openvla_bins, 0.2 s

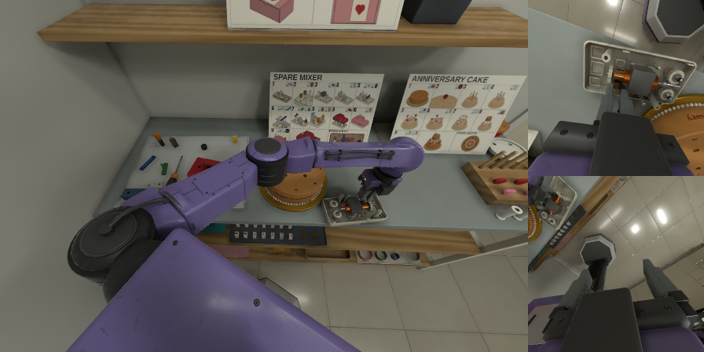R 424 132 212, 0 57 82, 86 42 -29, 94. L 340 63 640, 1 56 83, -99 9 -5, 14. Base. Head 31 55. Camera 625, 0 -57 -82

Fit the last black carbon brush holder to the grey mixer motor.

128 128 128 128 128 128 255 125 118 115 128 126 124 37 128 128 128 128 128
